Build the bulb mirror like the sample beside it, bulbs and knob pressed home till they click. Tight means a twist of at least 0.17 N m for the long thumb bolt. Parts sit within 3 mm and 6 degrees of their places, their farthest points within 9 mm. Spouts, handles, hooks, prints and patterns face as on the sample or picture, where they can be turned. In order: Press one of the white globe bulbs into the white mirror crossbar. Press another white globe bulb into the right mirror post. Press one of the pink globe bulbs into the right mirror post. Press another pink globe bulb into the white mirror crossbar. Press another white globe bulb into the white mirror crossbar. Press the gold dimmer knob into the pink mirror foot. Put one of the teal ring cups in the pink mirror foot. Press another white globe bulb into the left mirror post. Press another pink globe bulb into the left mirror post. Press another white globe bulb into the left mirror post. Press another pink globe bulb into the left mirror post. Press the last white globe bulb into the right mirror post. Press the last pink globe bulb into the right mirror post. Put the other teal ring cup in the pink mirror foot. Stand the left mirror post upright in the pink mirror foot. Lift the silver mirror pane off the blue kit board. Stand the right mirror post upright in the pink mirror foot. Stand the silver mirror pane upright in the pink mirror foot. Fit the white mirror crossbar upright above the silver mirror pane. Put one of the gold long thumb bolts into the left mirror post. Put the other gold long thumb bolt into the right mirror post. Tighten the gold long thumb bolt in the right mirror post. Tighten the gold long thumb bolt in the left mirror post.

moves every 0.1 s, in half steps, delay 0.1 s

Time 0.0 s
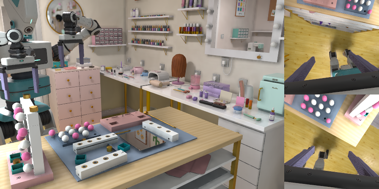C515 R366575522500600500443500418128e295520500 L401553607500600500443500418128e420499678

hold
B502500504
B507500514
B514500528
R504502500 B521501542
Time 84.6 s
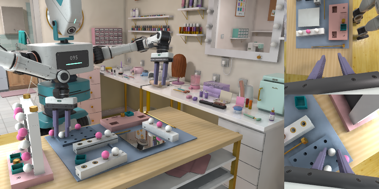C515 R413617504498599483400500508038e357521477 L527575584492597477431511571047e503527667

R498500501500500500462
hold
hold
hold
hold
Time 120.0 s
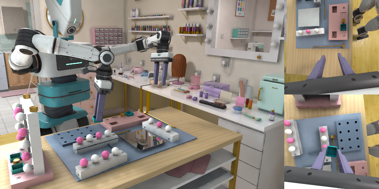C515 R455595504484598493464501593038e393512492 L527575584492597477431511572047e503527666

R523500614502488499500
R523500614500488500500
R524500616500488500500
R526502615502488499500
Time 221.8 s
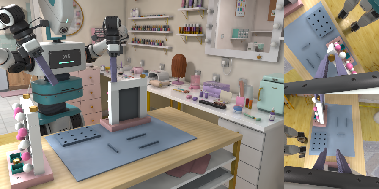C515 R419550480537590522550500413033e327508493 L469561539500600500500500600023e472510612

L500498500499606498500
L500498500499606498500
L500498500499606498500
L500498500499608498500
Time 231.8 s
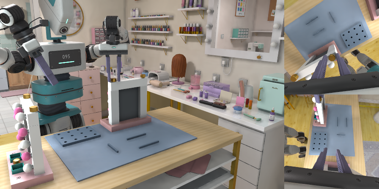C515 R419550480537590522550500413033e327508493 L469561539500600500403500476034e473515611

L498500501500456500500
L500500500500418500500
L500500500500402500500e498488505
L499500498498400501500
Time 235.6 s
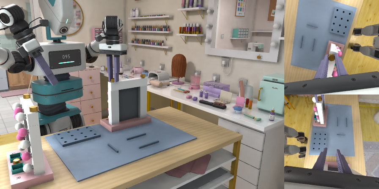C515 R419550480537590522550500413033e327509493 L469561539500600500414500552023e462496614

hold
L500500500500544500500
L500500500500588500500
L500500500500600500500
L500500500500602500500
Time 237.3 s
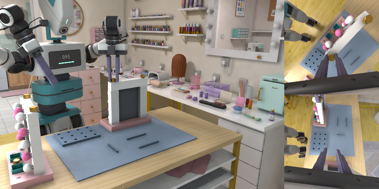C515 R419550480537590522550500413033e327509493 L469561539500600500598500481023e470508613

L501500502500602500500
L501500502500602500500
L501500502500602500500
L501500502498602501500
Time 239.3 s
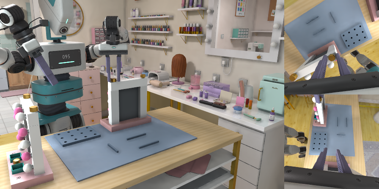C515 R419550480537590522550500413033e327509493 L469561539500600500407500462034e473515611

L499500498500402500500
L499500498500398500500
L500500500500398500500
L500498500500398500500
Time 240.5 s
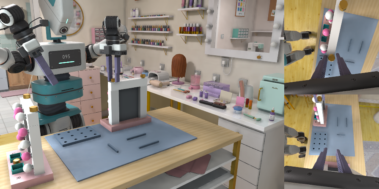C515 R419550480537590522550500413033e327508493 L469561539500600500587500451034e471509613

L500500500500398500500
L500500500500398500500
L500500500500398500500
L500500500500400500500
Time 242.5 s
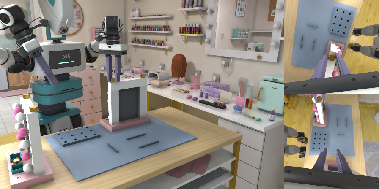C515 R419550480537590522550500413033e327509493 L469561539500600500414500552034e462496614

hold
hold
hold
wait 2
L500500500500542500500
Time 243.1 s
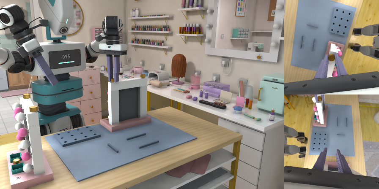C515 R419550480537590522550500413033e327509493 L469561539500600500415500552023e462497614

L500500500500586500500
L500500500500602500500
L500500500500602500500
L500500500500602500500
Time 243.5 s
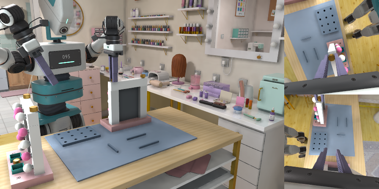C515 R419550480537590522550500413033e327509493 L469561539500600500470500595023e465500614

L500500500500602500500
L500500500500602500500
L500500500500600500500
L500500500500600500500
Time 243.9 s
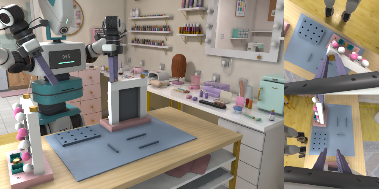C515 R419550480537590522550500413033e327509493 L469561539500600500546500589023e468503613

L500500500500602500500e506508500
L500500500500602500500
L500500500500602500500
L500500500500602500500
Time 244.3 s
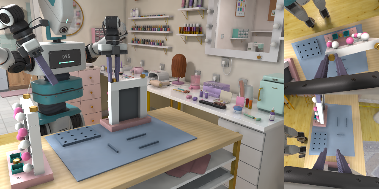C515 R419550480538590522550500413033e327508493 L469561539500600500592500539023e469505613

L500500500500602500500
L500500500500602500500
L500500500500602500500
L500500500500602500500
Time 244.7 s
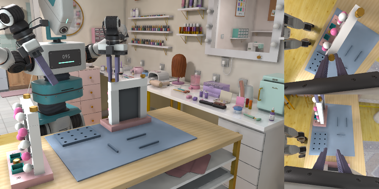C515 R419550480537590522550500413033e327508493 L469561539500600500593500463023e471508613

L500500500500602500500
L500500500500602500500
L500500500500602500500e501504502
L500500500500602500500
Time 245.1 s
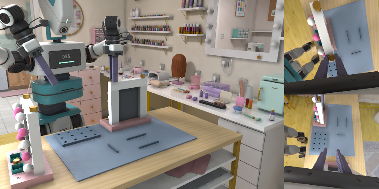C515 R419550480537590522550500413033e327508493 L469561539500600500539500408023e472511612

L500500500500602500500
L500500500500602500500
L500500500500602500500
L500500500500600500500
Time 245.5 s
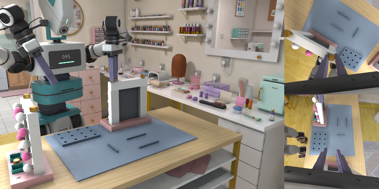C515 R419550480537590522550500413033e327509493 L469561539500600500462500407023e472513612

L500500500500600500500
L500500500500602500500
L500500500500596500511
L500500500500558500500
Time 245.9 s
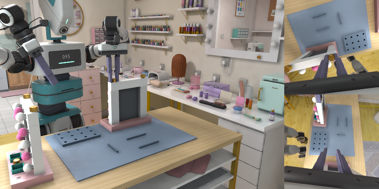C515 R419550480537590522550500413033e327509493 L469561539500600500405500468023e473515611

L500500500500520500500
hold
hold
hold
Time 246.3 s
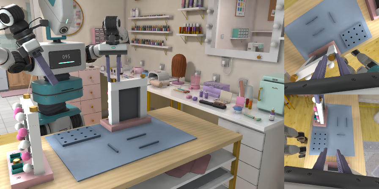C515 R419550480537590522550500413033e327509493 L469561539500600500403500477034e473515611

L500500500500492500500
L500498500500456500500
L500498500500418500500
L500500500500402500500e498488505
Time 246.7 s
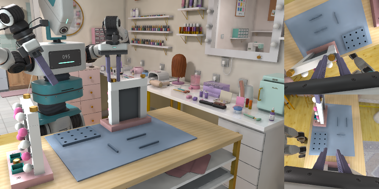C515 R419550480537590522550500413033e327509493 L469561539500600500411500454034e473515611

L500502500500398500500
L500500500500398500500
L500498500498398501500
L500500500498398501500
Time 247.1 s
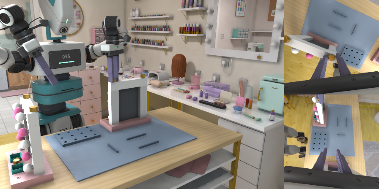C515 R419550480537590522550500413033e327508493 L469561539500600500469500405034e472513611

L500500500501398502500
L500500500501398502500
L500500500500398500500e495484504
L500500500500398500500
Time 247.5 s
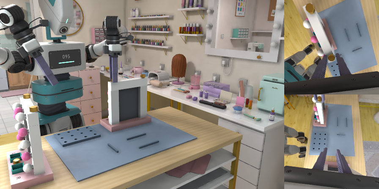C515 R419550480537590522550500413033e327508493 L469561539500600500546500411034e472511612

L500500500500398500500
L500500500500398500500
L500498500500400500500
L500500500500400500500
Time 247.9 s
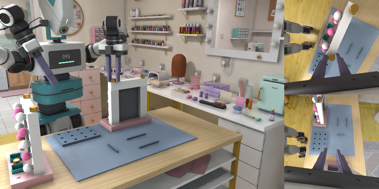C515 R419550480537590522550500413033e327508493 L469561539500600500598500479034e471508613

L500500500500398500500
L500500500500398500500
L500500500500398500500e491482504
L500500500500398500500
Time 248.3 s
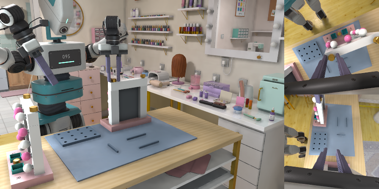C515 R419550480537590522550500413033e327508493 L469561539500600500584500554034e469505613

L500498500500406500500
L500500500500442500500
hold
L500500500500498500500
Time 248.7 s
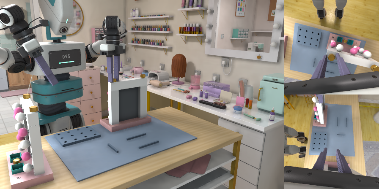C515 R419550480537590522550500413033e327508493 L469561539500600500552500586034e468503614

L500500500500500500466
hold
hold
hold
hold
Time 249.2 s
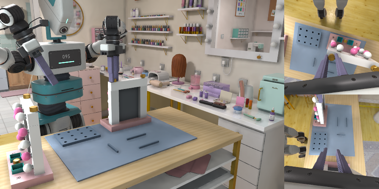C515 R419550480537590522550500413033e327508493 L469561539500600500552500586024e468503614

hold
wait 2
L500500500500544500500
L500500500500588500500
L500500500500600500500
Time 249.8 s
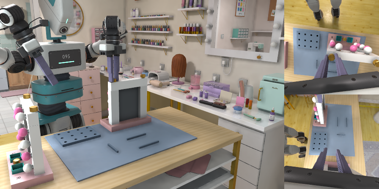C515 R419550480537590522550500413033e327508493 L469561539500600500577500564023e469505613

L501500502500600500500
L501500502499600498500
L501500502499602498500
L501500502500602500500
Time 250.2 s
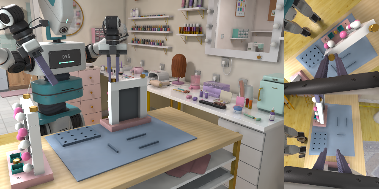C515 R419550480537590522550500413033e327508493 L469561539500600500600500502023e470507613

L501500502500600500500
L501500502500600500500e502504499
L501500502500602500500
L501500502499602498500
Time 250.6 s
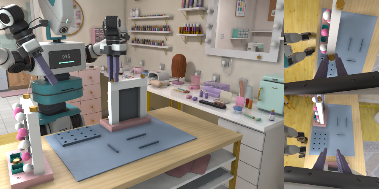C515 R419550480538590522550500413033e327508493 L469561539500600500565500424023e471510612

L503500501499598498500
L503500501500578500500
L503500501500558500500
L503500501499550498500
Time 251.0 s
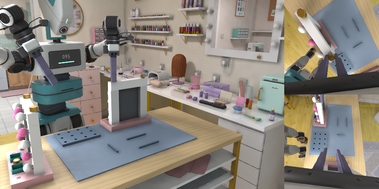C515 R419550480538590522550500413033e327508493 L468561539500600500509500400023e472512612

L503500501499550498500
L503500501500548500500
L502500499500548500500
L502500499500548500500
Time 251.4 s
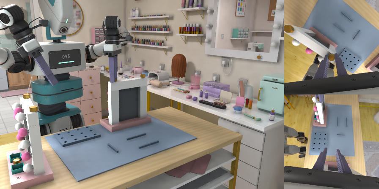C515 R419550480538590522550500413033e327508493 L469561539500600500472500404023e472513611

L502500499500548500500
L502500499500548500500
L502500499500548500500
L502500499500548500500
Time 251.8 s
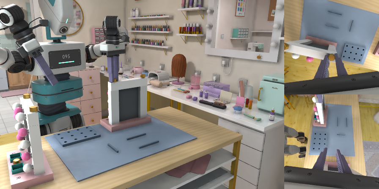C515 R419550480538590522550500413033e327508493 L469561539500600500442500418023e472514611

L502500499500548500500
L502500499500550500500
L502500499500550500500
L502500499500548500500
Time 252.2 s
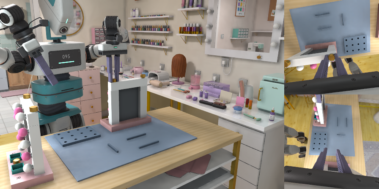C515 R419550480538590522550500413033e327508493 L469561539500600501416500446023e473515611

L502500499500548500500
L502500499498548501500
L502500499498544501500
L502500499500528500500
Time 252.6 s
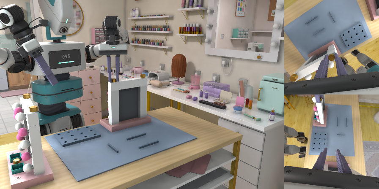C515 R419550480538590522550500413033e327508493 L469561539500600501402500480023e473516611

hold
hold
L500500500498498501511
hold
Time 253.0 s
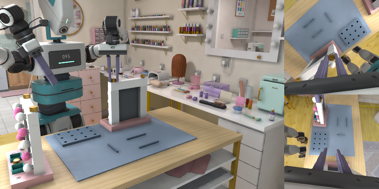C515 R419550480538590522550500413033e327508493 L469561539500600500401500489023e473516610

hold
L500500500500500500500
L500500500500492500500
L499500498500456500500
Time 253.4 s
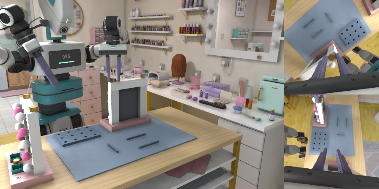C515 R419550480537590522550500413033e327508493 L469561539500600500401500487034e473516611

L500500500500418500500e497488503
L500500500500402500500
L500500500500398500500
L500500500500398500500
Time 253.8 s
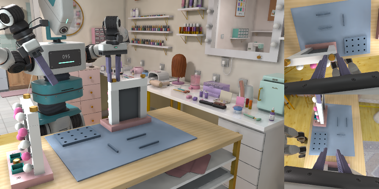C515 R419550480537590522550500413033e327508493 L469561539500600500426500432034e473514611

L500500500500398500500
L500498500498398501500
L500500500498398501500
L500500500500400500500
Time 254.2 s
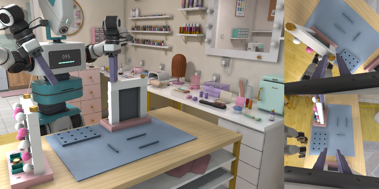C515 R419550480537590522550500413033e327508493 L469561539500600500506500400034e472512612

L499500498501400502500e492486501
L499500498500398500500
L500500500500404500500
L500500500500442500500
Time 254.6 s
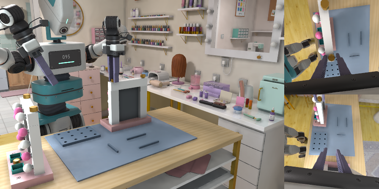C515 R419550480537590522550500413033e327509493 L469561539500600500567500426034e471510612

L501500502500480500500
hold
L500498500500502500466
hold
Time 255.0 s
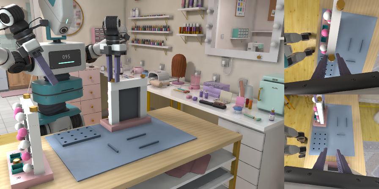C515 R419550480537590522550500413033e327509493 L469561539500600500579500438034e471509613

hold
hold
hold
hold
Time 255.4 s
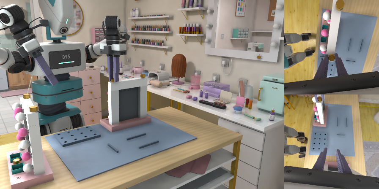C515 R419550480537590522550500413033e327509493 L469561539500600500578500438023e471509612

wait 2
L500502500500520500500
L500502500500542500500
L500502500500550500500
L500502500500552500500
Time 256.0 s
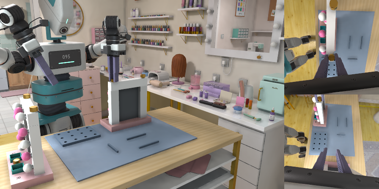C515 R419550480537590522550500413033e327509493 L469561539500600500564500423023e471510612

L500502500500552500500
L500502500500550500500
L500502500500550500500
L500502500500550500500
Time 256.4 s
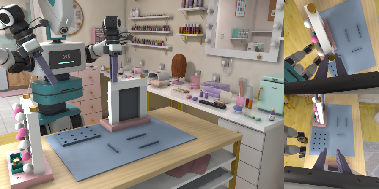C515 R419550480537590522550500413033e327509493 L469561539500600500534500406023e472511612

L500502500500550500500
L500502500500550500500
L500502500500550500500
L500502500500552500500
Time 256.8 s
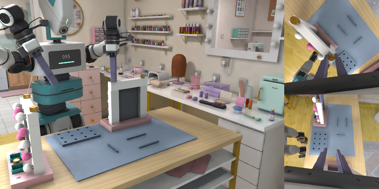C515 R419550480538590522550500413033e327509493 L469561539500600500496500400023e472512612

L500502500500552500500
L500502500500550500500
L500502500500538500500
L500500500500500500500
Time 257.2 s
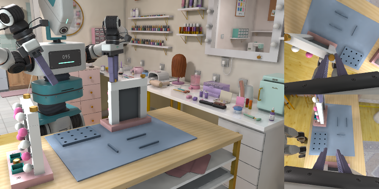C515 R419550480538590522550500413033e327509493 L469561539500600500460500408023e472513611

hold
hold
hold
hold
L500500500500498500500
